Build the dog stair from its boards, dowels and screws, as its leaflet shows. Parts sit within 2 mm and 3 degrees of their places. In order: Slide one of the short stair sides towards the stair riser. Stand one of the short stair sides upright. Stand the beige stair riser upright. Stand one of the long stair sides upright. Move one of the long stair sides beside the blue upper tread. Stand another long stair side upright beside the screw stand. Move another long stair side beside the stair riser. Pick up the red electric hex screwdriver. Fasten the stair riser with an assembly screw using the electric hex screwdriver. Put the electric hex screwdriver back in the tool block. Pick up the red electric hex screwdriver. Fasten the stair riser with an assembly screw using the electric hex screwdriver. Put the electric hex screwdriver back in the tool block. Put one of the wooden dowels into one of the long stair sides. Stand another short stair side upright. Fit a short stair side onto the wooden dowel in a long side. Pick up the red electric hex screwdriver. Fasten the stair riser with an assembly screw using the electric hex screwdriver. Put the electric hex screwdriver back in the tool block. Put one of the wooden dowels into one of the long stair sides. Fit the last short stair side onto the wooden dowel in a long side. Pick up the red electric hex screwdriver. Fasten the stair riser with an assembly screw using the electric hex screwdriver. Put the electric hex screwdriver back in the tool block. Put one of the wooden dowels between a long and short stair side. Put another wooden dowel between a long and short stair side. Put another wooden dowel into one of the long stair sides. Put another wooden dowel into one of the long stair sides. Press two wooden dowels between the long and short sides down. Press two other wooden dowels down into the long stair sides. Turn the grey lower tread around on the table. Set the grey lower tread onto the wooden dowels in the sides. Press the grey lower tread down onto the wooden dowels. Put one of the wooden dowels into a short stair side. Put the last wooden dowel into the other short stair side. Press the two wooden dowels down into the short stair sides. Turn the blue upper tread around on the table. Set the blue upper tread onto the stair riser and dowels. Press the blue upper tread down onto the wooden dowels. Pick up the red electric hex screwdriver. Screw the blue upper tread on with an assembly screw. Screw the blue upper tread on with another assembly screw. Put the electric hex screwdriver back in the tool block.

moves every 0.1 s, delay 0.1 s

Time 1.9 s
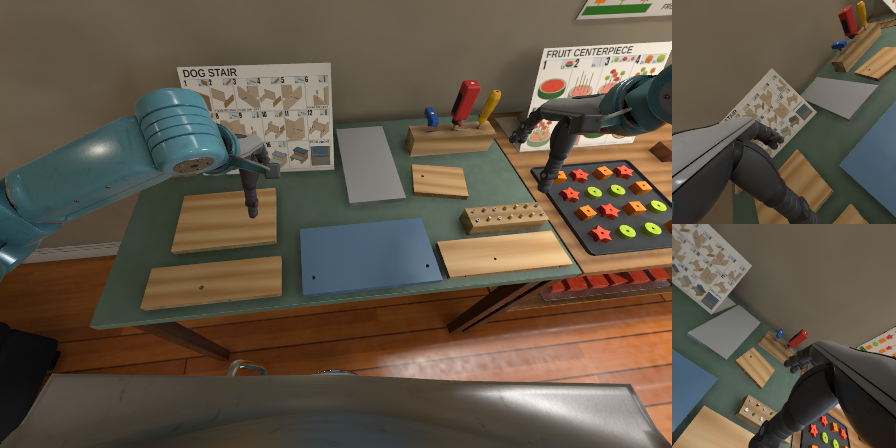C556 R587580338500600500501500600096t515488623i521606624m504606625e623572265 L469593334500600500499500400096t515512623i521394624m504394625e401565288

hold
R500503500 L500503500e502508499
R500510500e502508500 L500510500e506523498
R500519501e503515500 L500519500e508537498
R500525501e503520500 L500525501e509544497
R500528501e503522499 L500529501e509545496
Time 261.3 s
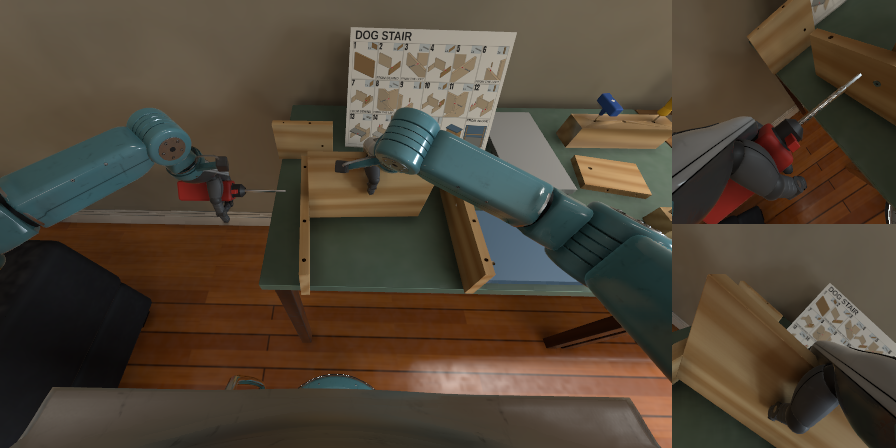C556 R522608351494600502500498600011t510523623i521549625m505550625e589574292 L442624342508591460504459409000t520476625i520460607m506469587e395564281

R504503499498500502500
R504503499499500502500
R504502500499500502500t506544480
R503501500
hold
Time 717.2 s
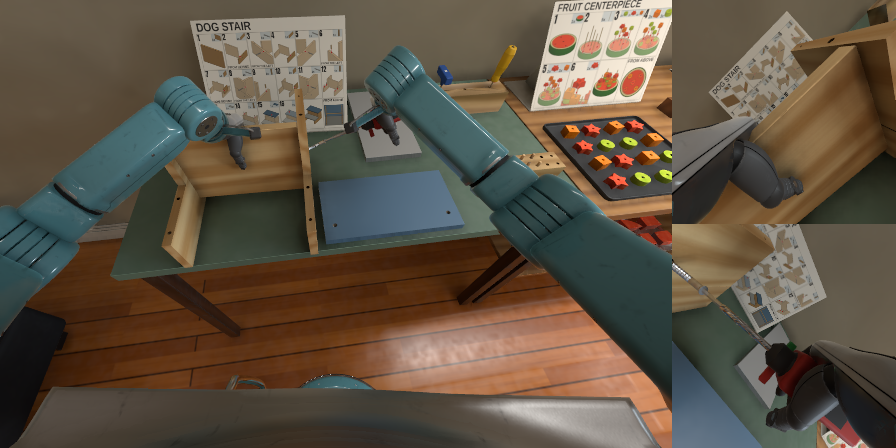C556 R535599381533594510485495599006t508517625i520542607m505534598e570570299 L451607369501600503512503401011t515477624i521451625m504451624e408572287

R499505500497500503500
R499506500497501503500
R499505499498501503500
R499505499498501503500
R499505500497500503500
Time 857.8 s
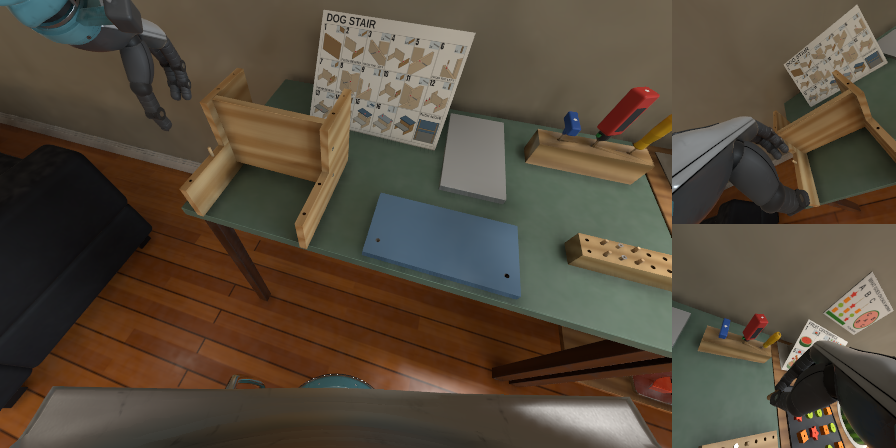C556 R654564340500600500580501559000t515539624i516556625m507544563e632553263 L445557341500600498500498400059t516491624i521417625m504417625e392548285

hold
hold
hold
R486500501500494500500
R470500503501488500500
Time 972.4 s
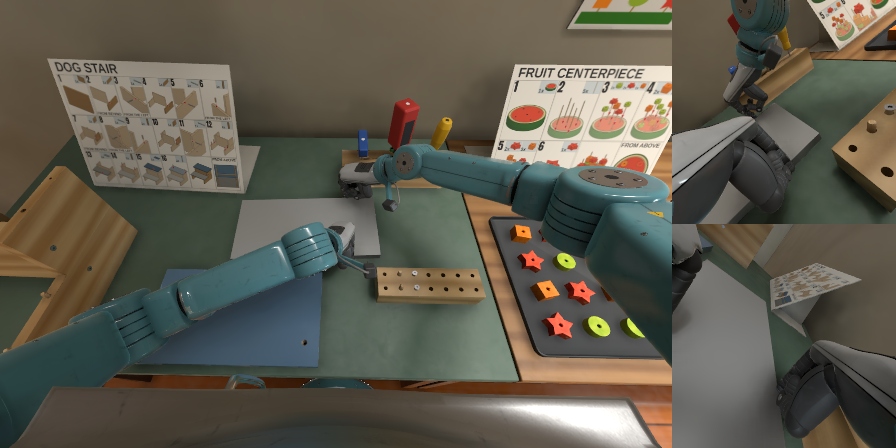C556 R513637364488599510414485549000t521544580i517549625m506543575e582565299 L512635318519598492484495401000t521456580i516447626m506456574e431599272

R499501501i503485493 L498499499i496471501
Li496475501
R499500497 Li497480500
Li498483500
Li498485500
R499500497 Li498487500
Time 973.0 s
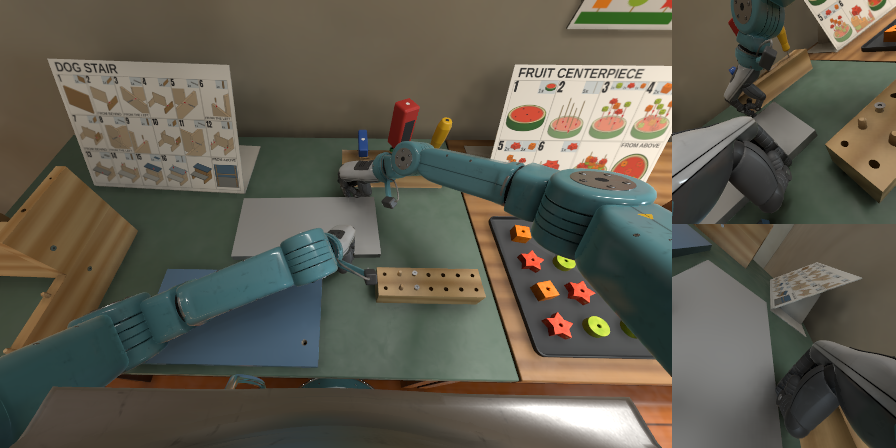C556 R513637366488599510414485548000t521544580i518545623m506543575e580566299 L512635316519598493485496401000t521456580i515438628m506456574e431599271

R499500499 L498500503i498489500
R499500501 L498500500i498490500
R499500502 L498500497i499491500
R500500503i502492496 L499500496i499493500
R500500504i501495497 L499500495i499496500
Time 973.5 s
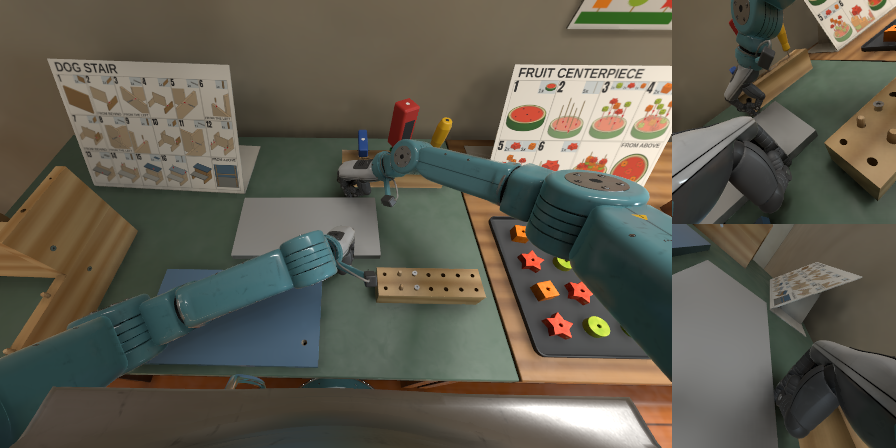C556 R512637367488599509414485548000t521544580i519538620m506543575e579566299 L512635316519598493485496401000t521456580i515437628m506456574e431599270

R500500505i501496497 L500500495i500500499
Ri500499500 L500500496i501509498
Ri498509505 L500500498i501510498
Ri498510505 Li502510498
Ri499504502
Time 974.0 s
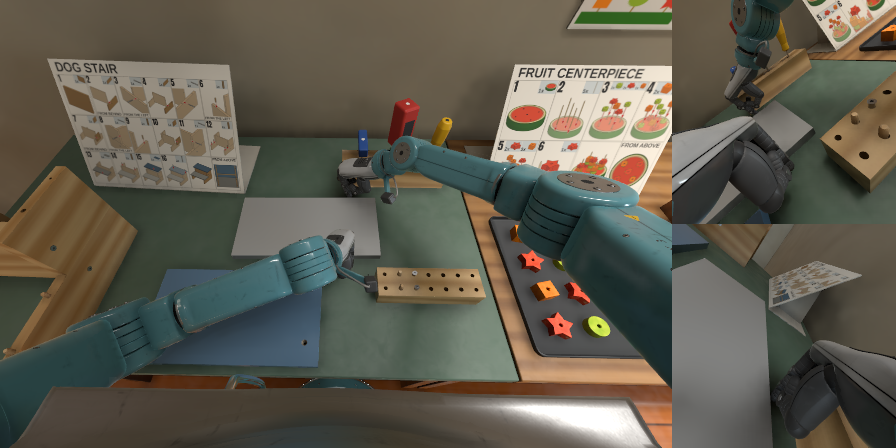C556 R512637368488599509414485548000t521543581i519542622m506543575e577567299 L512635314519598493485496401000t521456580i517448626m506456574e430600269

Ri499502501
R500497500 L500498500i500501500
R500491500i500502501 L500491500
R500484499i500502501 L500484500
R500479496e514481505 L500479500
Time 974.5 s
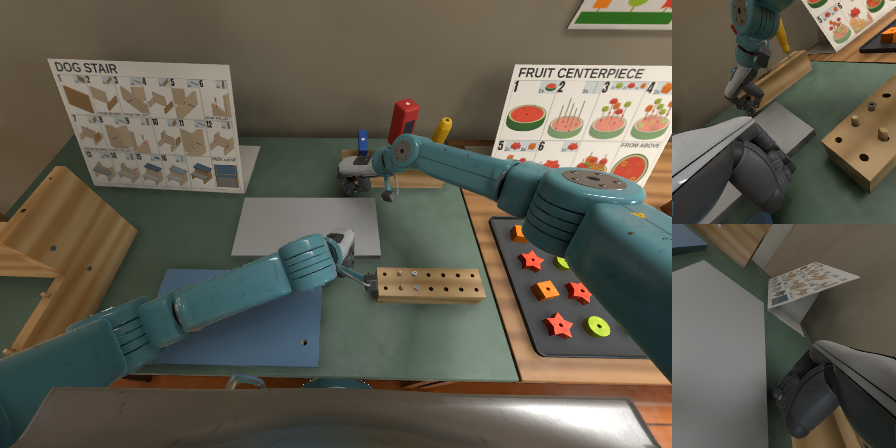C556 R512635368488599509414485548000t521543580i518546624m506543575e578566300 L512633314519598493485496401000t521456580i517452625m506456574e430600269

R500475493i499502501 L500477500
R500475490 L500477500
R501477488 L500477500e504493511
R501480489 L500479500
R500484492 L500483500
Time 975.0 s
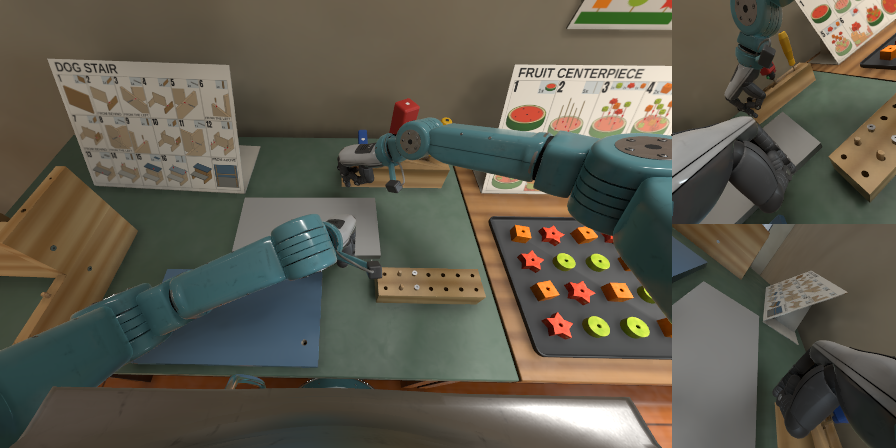C556 R513623364488599509414485548000t521544580i517548625m506543575e586555301 L512621314519598494485496401000t521456580i517453624m506456574e432598273

R500491495 L500490500
hold
R500500500
hold
hold
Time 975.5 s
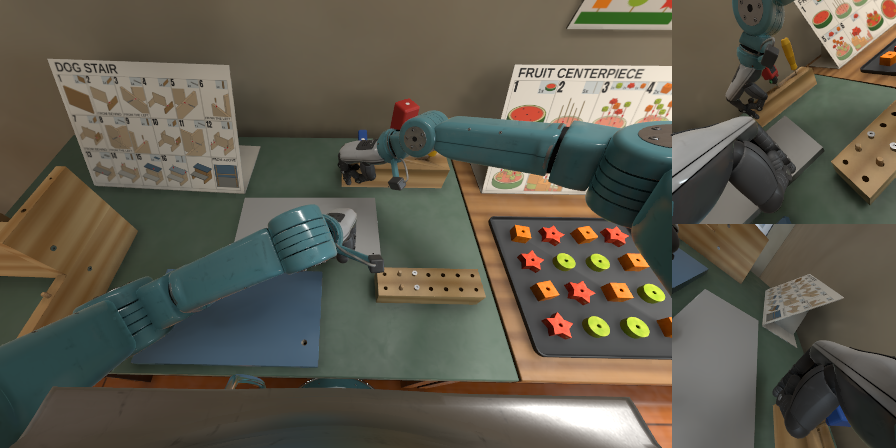C556 R513619362488599509414485548000t521544580i517548625m506543575e589552301 L512617314519598493485496401000t521456580i517453624m506456574e433596275

hold
Li499498500
Lt500499508i498488503
Lt498511532i497467505
Lt495537543i496451501
Lt495554532i500453497
Lt497542513i501470495
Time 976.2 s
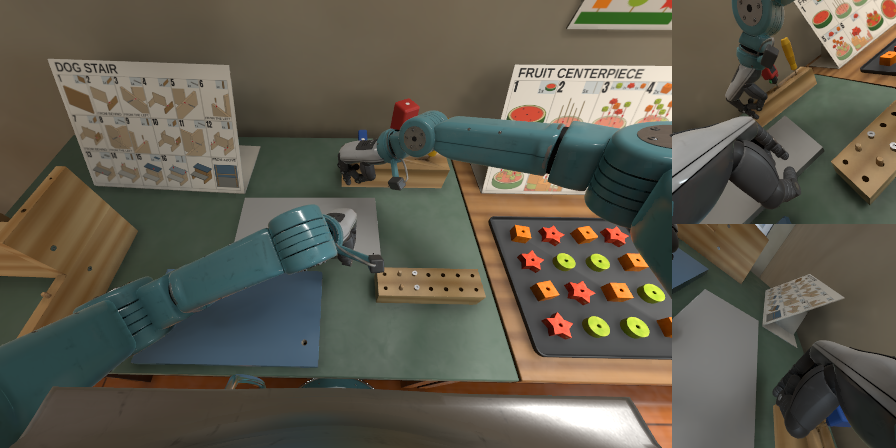C556 R513620362488599509414485548000t521544580i517548625m506543575e589552301 L512617314519598493485496401024t517475619i514416628m506456574e433596275

Lt499524499
Lt499510498
hold
hold
Rt500501506i499507502 Lt500501500
Rt499494527i498525504
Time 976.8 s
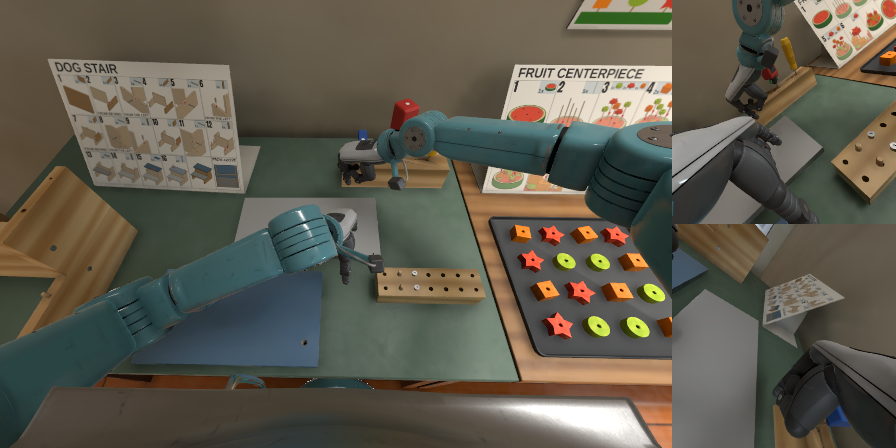C556 R513619362488599509414485548000t521544581i517548625m506543575e589552301 L512617314519598493485496401072t515512623i515395624m506456574e433596275

Rt496471542i498544502
Rt495452535i499547497
Rt496451516i500534495
Rt498470502
Rt500486498
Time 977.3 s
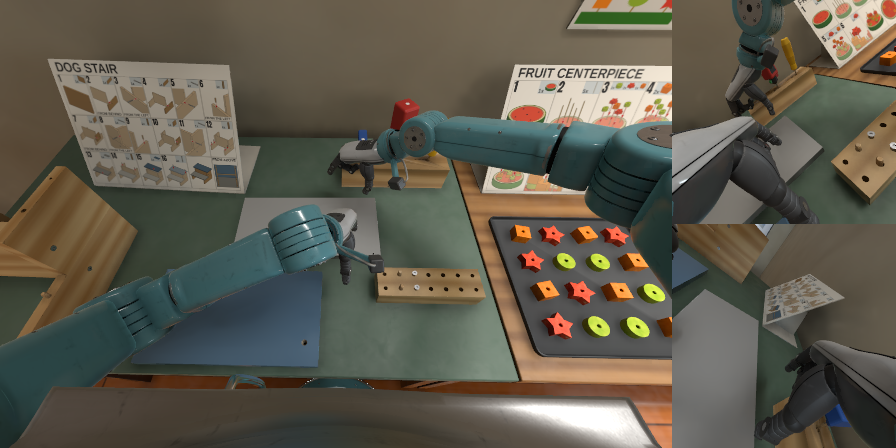C556 R513619362488599509414485548062t515496625i515603625m506543575e589552301 L512617314519598493485496401072t515512623i515395624m506456574e433596275

Rt500495499
R500500499500501500500t500505501i500498501 L499500500t501496501i500502501
R504501495497505502500t500512501i500493502 L490501503500499499500t501491502i500507502
R510502490495511505500t500515501i500489502 L479503506500499497500t500487501i500511501
R513503487493514507500t500512500i500488501 L468504509500498495500t500488501i500513501
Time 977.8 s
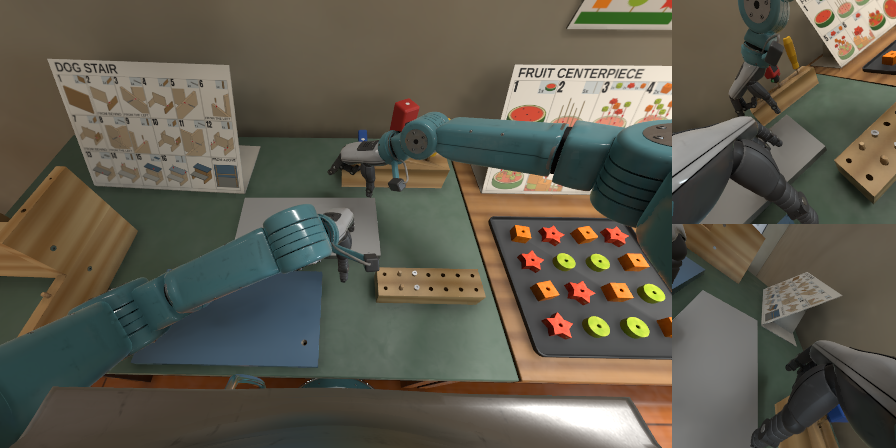C556 R514620361486599507416485553059t515497625i515599626m506543575e590551301 L509618315520598493486496401064t515507624i515399625m506456574e431596275

R513503486493515508500t500509500i500494499 L462504511500498494500i500511500
R512504486493515508500i500497498e518494493 L457505512500498493500t500496499i500509500e453491482
R512504485493515508500i500495499 L455506513500497493500t500498498i500504500e452487480
R512504485492515507500t500504500i500501500m500500499 L454506513500497492500t500500499i500499500e454484478
R513504485492515507500t499500500i500499500 L454505513500497492500t500498500i500505500m500500499
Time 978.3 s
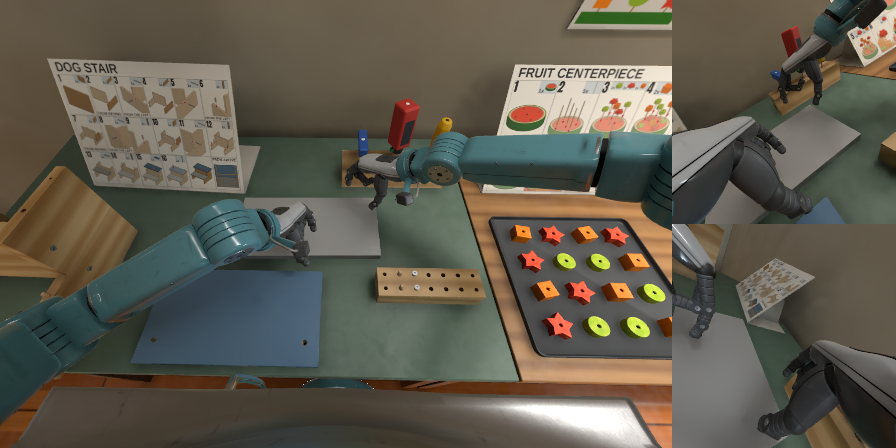C556 R520621353474597500436483575042t515509625i515587626m506543575e600549297 L489620320531595495490498401045t515496625i515414626m506456574e410593266

R513503485493515508500t500499500 L453505513500497493500t500499500i500501500m500500501
R513503486493515508500t500503500i500494500m500500499 L453505514501497493500t500496500i500502500m500500501
R513504486493515507500t500500499i500499500m500500501 L454506513501497493500
R512504486493514507500t500499500i500499500m500500501 L454506513500497493500t500499500i500501500
R512504485493514508500t500505500i500494500m500500499 L456506512500498493500t500495500i500507500m500500498
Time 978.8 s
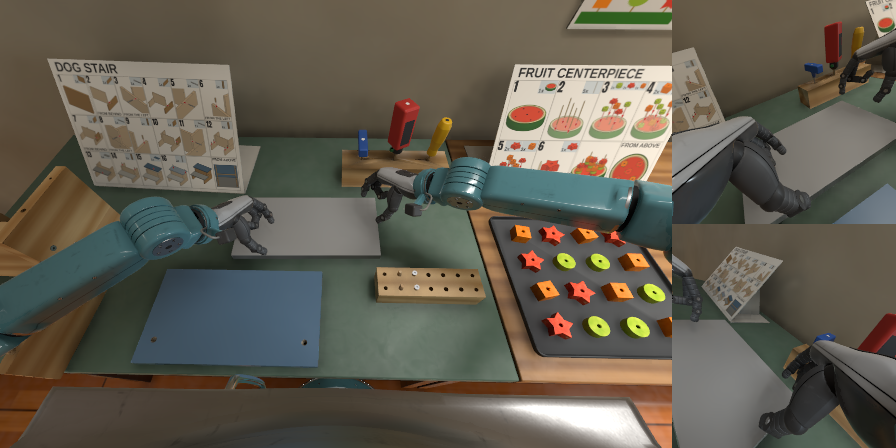C556 R526623345461592497460487591039t515510624i515586626m506543574e611559287 L465623327544590497494500400041t515492625i515416626m506456575e390582255

R513504485493515508500t500501500i500499500m500501500 L458506512500498493500t499500500i500500499m500500499
R513504485493515507500t500506500i500495500m500500499 L461505511500497494500t500494500i500504500m500500499
R513504486493515507500t500497500i500502500m500500501 L465504510500498494500t500501500i500496500m500500501
R513504486493514507500 L471504508500498495500t500501500
R512504486493513507500 L477503507500498496500t500502500
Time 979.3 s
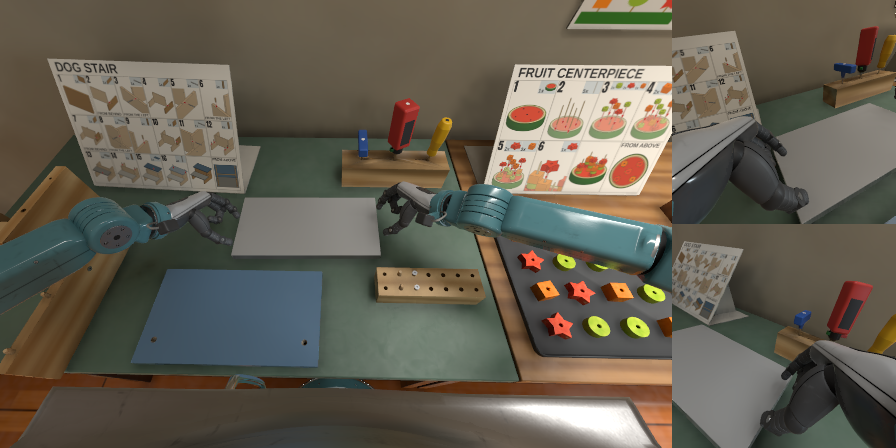C556 R533625338448586498487495599035t515512624i515582626m506543574e618567275 L445625333554584499498500400037t515489625i515418626m506456574e380571249

R508502490496509505500 L486501504
hold
hold
hold
hold
hold
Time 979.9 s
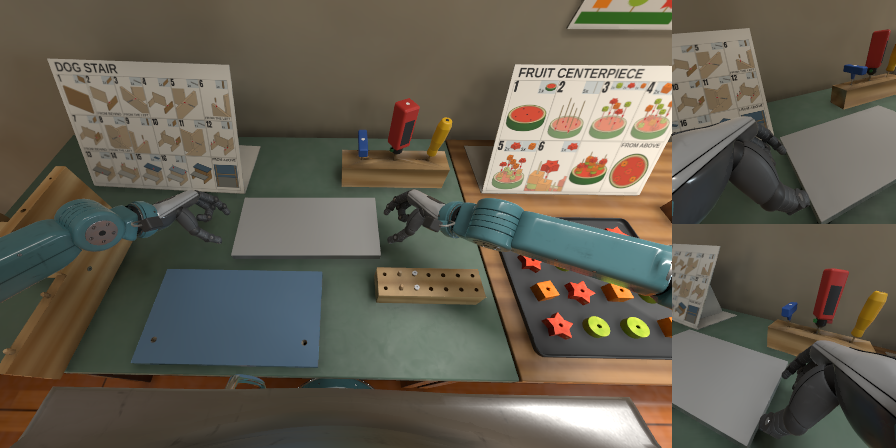C556 R535625335444583499498500600039t515510624i515584626m506543574e621570270 L440625334556583500499500400039t515491625i515416626m506456574e379568249

R499512500499500500500 L501512500
R498523500e493509501 L502523500
R497528499e491512501 L503528500
R497525500e492512500 L503524501
R495518500 L504518500
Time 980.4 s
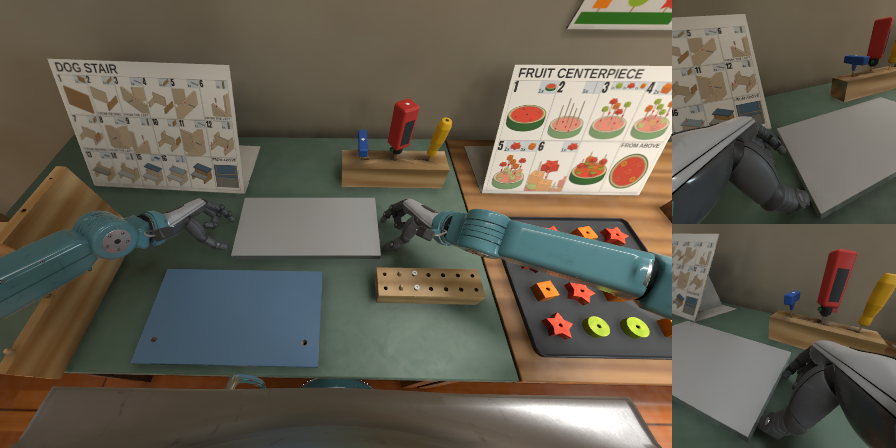C556 R534634335444582498498501600039t515510624i515584626m506543574e619573270 L441634334556583499499500400039t515491625i515416626m506456574e381572249

R494511500 L506511500
R493504500 L507505500
R492502499 L509501499
R489501499 L511501499
R487502499 L513502499
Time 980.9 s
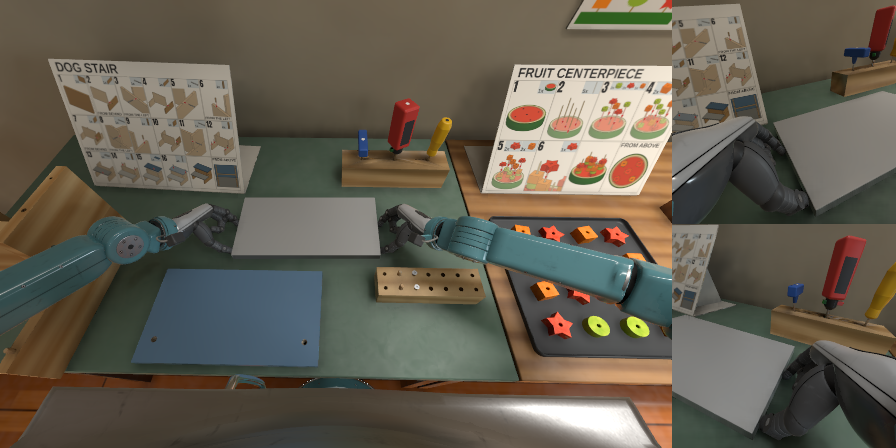C556 R532637335444583499499500600039t513509624i513583625m506543574e616576270 L443637335555583500500500400040t513491624i513416625m506456574e383575250

R487502498t503500500 L513502499t503500500
Ri503502500 Lt504500500
Rt505500500 Lt505500500i503499500
Ri504502500 Lt506499500i504499500
Rt506500501 Lt507499501i504499501
R487503499t507500501 Lt508499501i505499501
